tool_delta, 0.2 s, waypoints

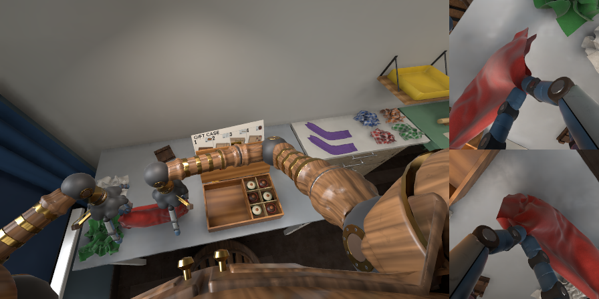R -213 792 251, 0 100 0, -98 0 -18, 0, tips 0 -10 180, 129 0 171, -1 9 180, -129 0 171. L -440 791 208, 0 100 0, -98 0 -18, 0, tips 0 9 180, 115 0 177, 0 -10 180, -116 0 177. Base. Camera 1010, 0 83 56, 100 0 0

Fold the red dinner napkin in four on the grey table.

R499500500t500514492i501500499m500479487r499500499 L499500500t500486492i501500500m500521488 B500500500
